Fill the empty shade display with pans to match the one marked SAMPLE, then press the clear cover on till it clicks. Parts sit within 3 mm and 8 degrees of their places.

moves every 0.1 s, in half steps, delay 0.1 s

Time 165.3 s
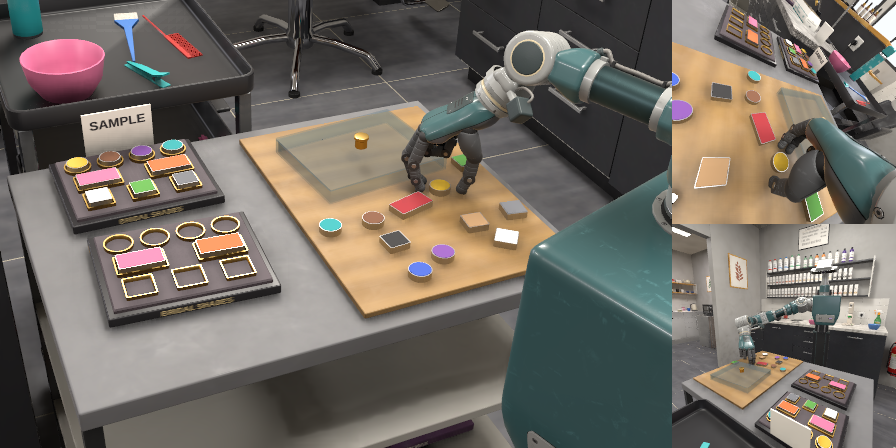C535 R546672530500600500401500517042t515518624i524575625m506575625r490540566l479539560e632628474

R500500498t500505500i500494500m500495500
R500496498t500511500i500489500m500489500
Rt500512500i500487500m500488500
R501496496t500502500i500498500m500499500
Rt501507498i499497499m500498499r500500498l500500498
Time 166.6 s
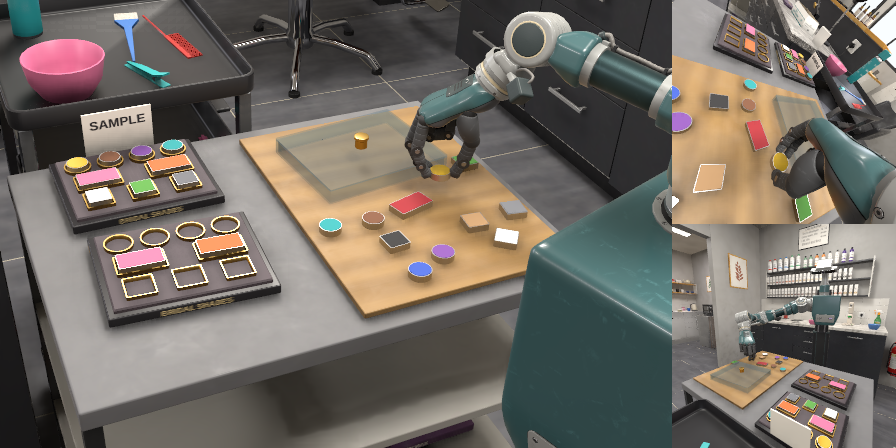C535 R544662529500600500402500517023t515528624i524566625m506566625r490540560l479540554e630625476

R412464463500506500500
R397484457500506498500r500501498l500501498
R393492456500506500500
R394498455502508500500r500501498l500501498
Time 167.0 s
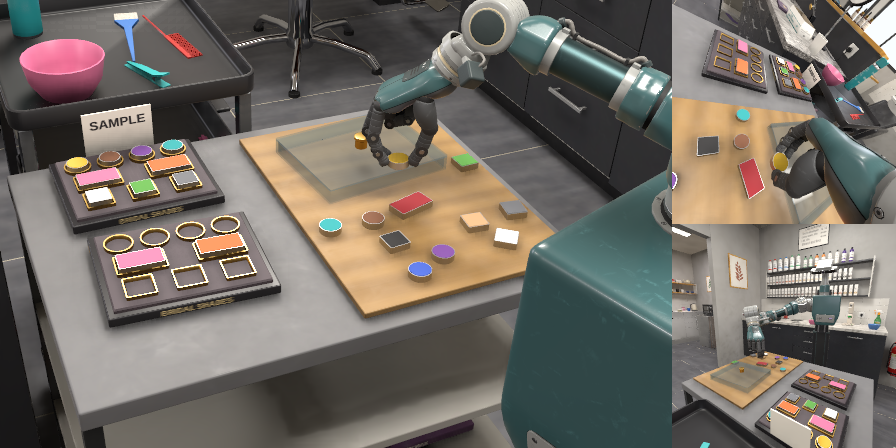C535 R527658523501600500402501521023t515528624i524566625m506566625r490541558l479541552e621627479

R396498455502508500500
R396500455502508500500
R395498457500508500500r499501499
R395498457500508500500
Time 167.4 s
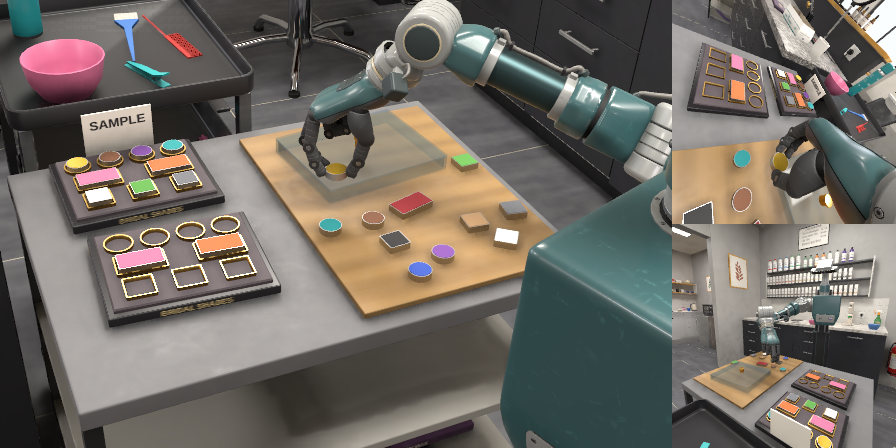C535 R506658514500600500404500526023t515528624i524566625m506566625r490542556l478542551e606630481

R395498457500510500500e412500498
R398498456502510500500
R396498455502508500500
R396500455502508500500
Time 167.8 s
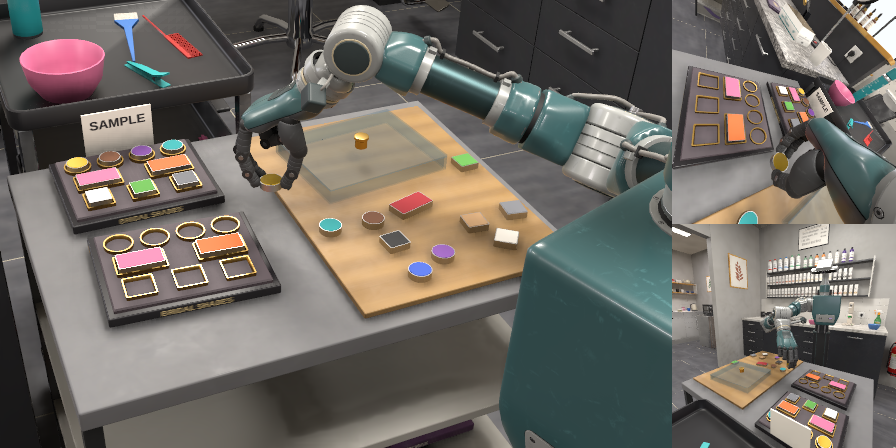C535 R483658505501600500406501533023t515528624i524566625m506566625r490542556l478542551e583631480

R395500457501508502500
R397498457501508502500
R398498456500508500500
R396498455500506500500
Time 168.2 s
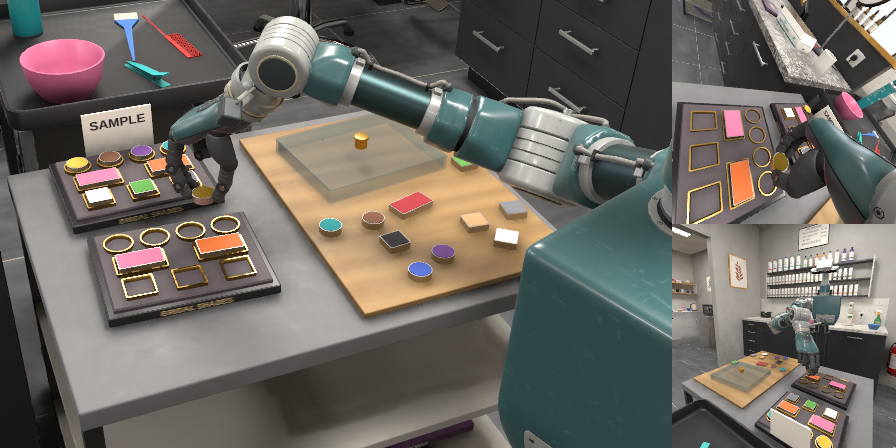C535 R464658498500600500407500537023t515528624i524566625m506566625r490542556l478542551e569630476

R397502457502506500500
R410512463502506500500
R427520469
R457528481
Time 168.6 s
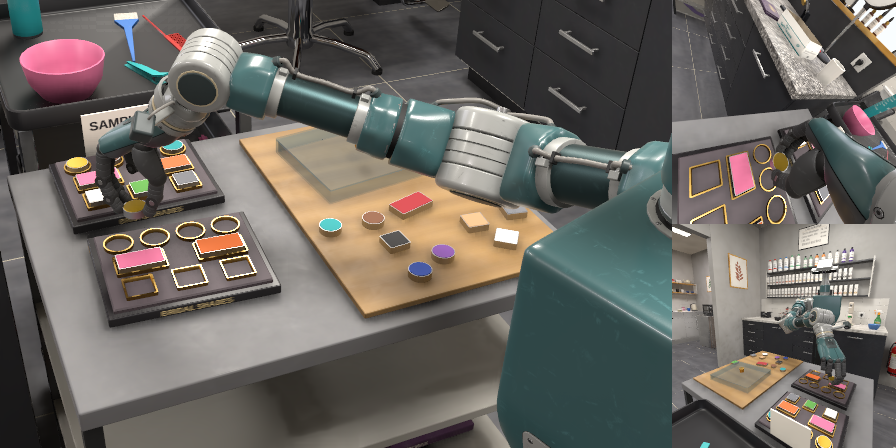C535 R443660490501600499409501541023t515528624i524566625m506566625r490542556l478542551e546625465

R482526489
R499518498
R500508498
hold
